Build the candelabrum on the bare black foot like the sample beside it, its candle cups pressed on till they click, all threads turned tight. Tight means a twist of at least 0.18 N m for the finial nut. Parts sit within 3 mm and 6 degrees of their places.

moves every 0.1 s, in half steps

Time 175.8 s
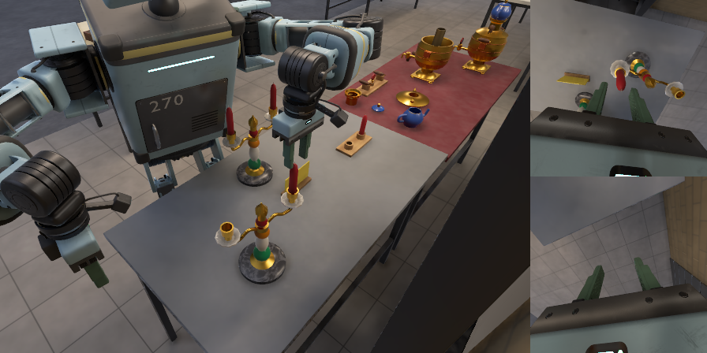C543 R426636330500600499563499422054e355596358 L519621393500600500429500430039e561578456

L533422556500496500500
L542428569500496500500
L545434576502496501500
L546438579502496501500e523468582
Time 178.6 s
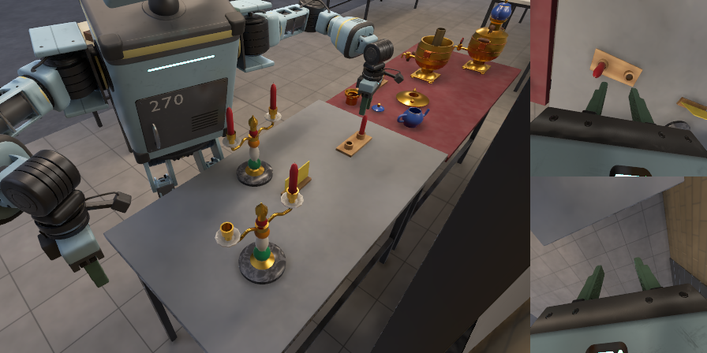C543 R426636330500600499563499422054e355596358 L593664512499600500447500415039e541598568

L537552564501496498500e491506505
L527536544
L516520524
L507508509500498500500
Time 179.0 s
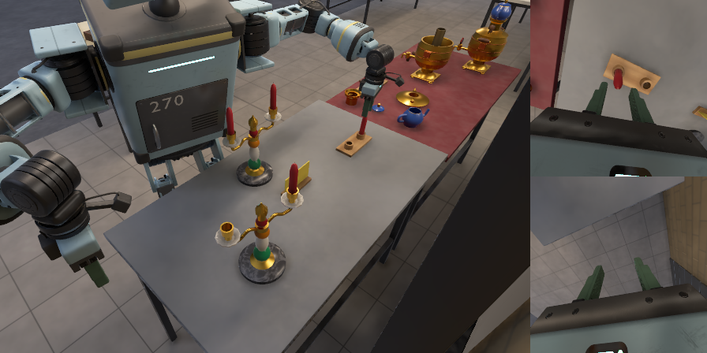C543 R426636330500600499563499422054e355596358 L598671521500600500449500414039e539599568

hold
hold
hold
hold
L500510500
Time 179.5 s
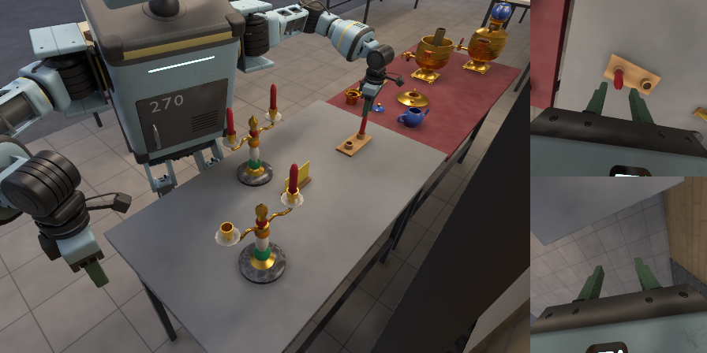C543 R426636330500600499563499422054e355596358 L598672521500600500449500414039e540599568

L499522502
L497536501
L498546499501502498500
L500546500
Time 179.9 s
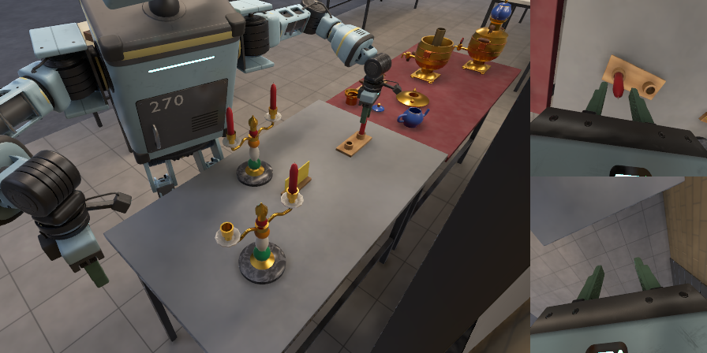C543 R426636330500600499563499422054e355596358 L597680521500600501449501414039e541599567

L500540500e507510494
L500532500
L500524500
L500514500
